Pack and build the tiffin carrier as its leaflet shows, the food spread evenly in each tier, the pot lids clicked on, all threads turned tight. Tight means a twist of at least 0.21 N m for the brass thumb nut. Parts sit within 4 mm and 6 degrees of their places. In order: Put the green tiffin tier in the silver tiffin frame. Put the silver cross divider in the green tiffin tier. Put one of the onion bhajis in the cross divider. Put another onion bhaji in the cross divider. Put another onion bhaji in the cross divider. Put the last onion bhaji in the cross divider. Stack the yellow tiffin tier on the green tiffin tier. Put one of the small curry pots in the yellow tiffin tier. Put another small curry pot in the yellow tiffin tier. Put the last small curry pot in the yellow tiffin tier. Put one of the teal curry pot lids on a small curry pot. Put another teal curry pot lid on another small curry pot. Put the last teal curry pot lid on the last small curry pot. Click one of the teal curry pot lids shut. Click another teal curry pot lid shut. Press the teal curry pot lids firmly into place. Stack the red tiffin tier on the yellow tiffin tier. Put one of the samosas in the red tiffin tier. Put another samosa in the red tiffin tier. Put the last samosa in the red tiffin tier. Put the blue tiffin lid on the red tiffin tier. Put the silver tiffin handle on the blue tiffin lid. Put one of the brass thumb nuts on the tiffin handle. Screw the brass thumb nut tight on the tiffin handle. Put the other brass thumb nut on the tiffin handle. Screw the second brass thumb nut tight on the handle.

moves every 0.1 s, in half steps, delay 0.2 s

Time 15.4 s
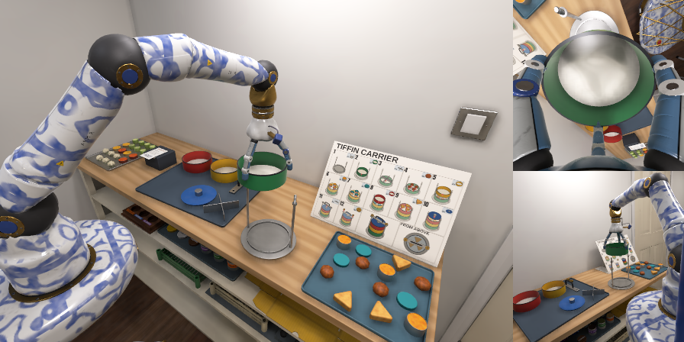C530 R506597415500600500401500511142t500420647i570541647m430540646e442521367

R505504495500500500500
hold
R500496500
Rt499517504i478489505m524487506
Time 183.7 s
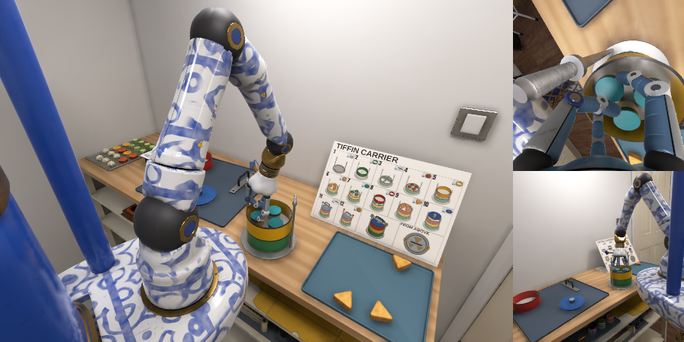C530 R496636416470595502595530494049t500523616i532519648m467518648e481510380

hold
Rt500500501
Rt500500501
Rt500500499
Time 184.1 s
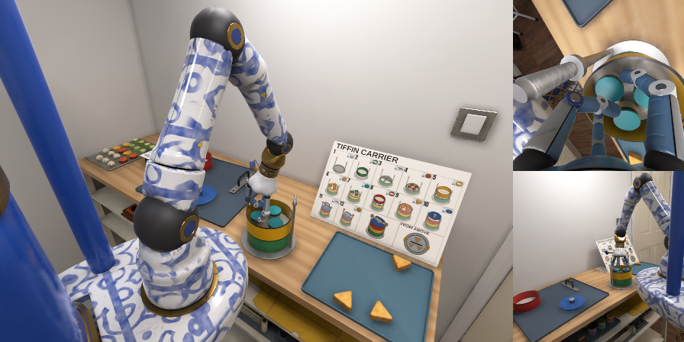C530 R496636416470595502595530494054t500523615i536521647m464520647e481510380

Rt500499499
hold
Rt500500499
R500496500t500487514i486492500m514492500
R502472499t500451531i491495500m509495500
R508452500499498498500t500444530i498499500m502499500
R524466497498498486500t500453517i507504500m494504500
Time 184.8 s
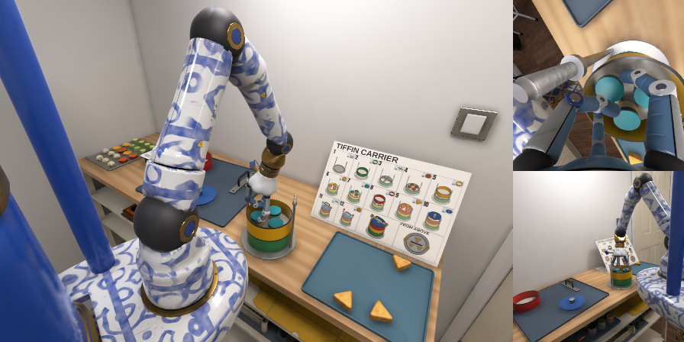C530 R496636416470595502595530494050t500521617i534520647m466519647e481510379

R537494498497500474500
R544508500497500468500t500488501
R541510499499500467500t500495499
R533508499499500473500t500498499
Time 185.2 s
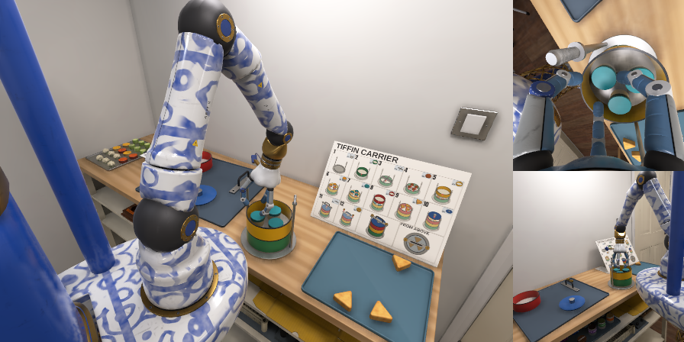C530 R503630415482598501598518494060t500463648i534520647m467519647e476507376

R523506500498500480500
R513504501
hold
hold
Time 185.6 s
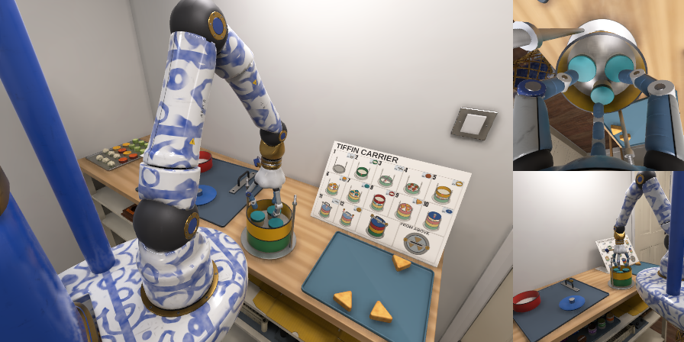C530 R509632415499600500600501494064t500460647i535520647m466520647e473507377

hold
R500504500500500492500
R501510498500500485500
R499516498499500484500
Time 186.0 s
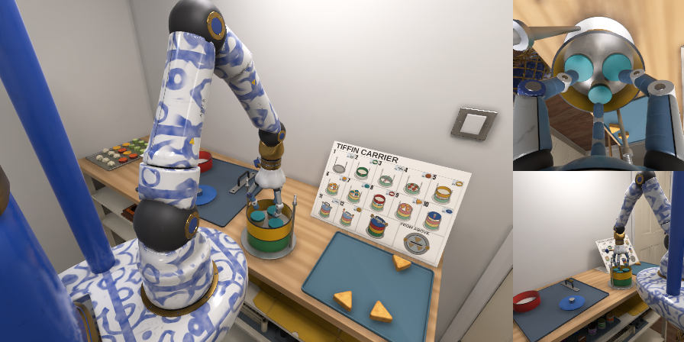C530 R510632415501600499600499494064t500460647i535520647m466520647e472507377

R500518500500500485500
R500520500
R502520499499500496500
R502518499
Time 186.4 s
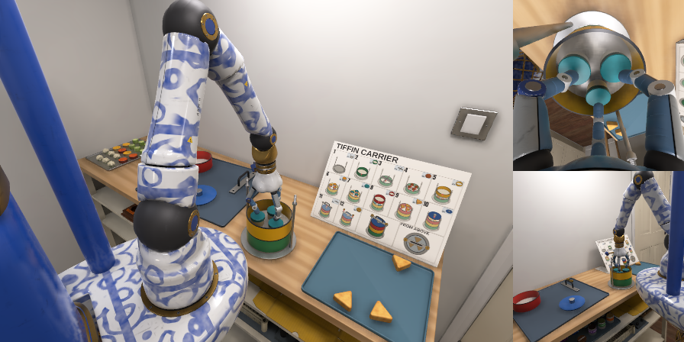C530 R510636415510599499599489494064t500460647i535520647m466520647e469508380

R502520499
hold
R504516499
Rt500498502
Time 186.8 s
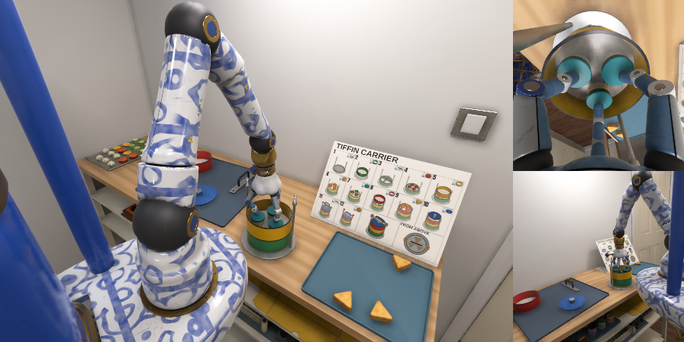C530 R509637415509600499599491494063t500461645i535520647m466520647e470509381

hold
R504512499t500497503
R504504499
R502494499t500497503
R502486499
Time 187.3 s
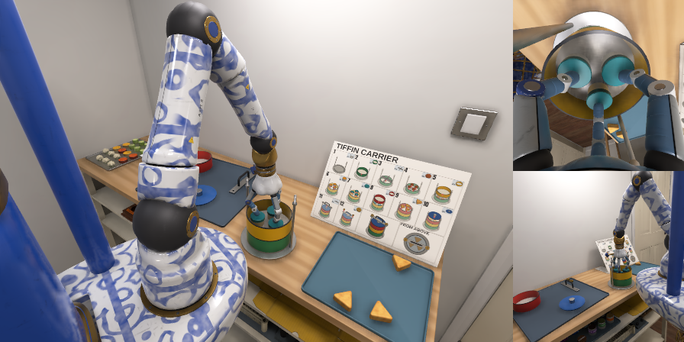C530 R509637415509600499599491494063t500461646i535520647m466520647e471509381

R500482500499500498500t500498501
R498488501496500507500t500501499
R498498501490500517500
R496504501488500522500t500502498
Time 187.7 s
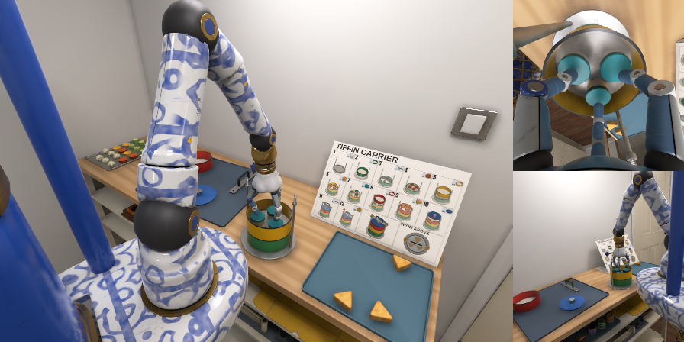C530 R510635415510599499599490494065t500458648i535520647m466520647e469507379

R496508501490500522500
R498514499493500512500
R499520498
R500522500
